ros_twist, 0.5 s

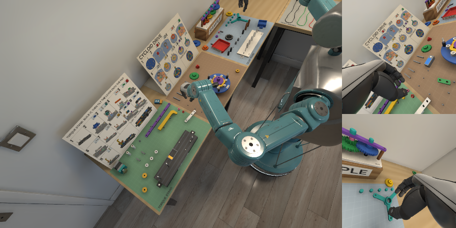R 637 -531 123, 0 1 -100, 70 -72 -1, 40, tips 15 19 125, 24 74 125, 7 75 126. L 571 318 144, -1 0 -100, -95 30 1, 16, tips 15 -31 125, 24 -63 126, 7 -63 126. Base. Camera 283 739 916, 36 -33 -87, -83 -55 -13

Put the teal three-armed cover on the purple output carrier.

right_twist: {linear: {x: 0.018, y: -0.082, z: -0.101}, angular: {x: 0.00, y: 0.01, z: -0.23}}
right_gripper: {position: 0.041}
right_thumb: {thumb_x: 0.000, thumb_y: 0.000, thumb_z: 0.000}
right_index: {index_x: 0.000, index_y: 0.000, index_z: 0.000}
right_middle: {middle_x: 0.000, middle_y: 0.000, middle_z: 0.000}
left_twist: {linear: {x: 0.000, y: 0.000, z: 0.000}, angular: {x: 0.00, y: 0.00, z: 0.00}}
left_gripper: {position: 0.016}
left_thumb: {thumb_x: 0.000, thumb_y: 0.000, thumb_z: 0.000}
left_index: {index_x: 0.000, index_y: 0.000, index_z: 0.000}
left_middle: {middle_x: 0.000, middle_y: 0.000, middle_z: 0.000}
cmd_vel: {linear: {x: 0.000, y: 0.000}, angular: {z: 0.000}}
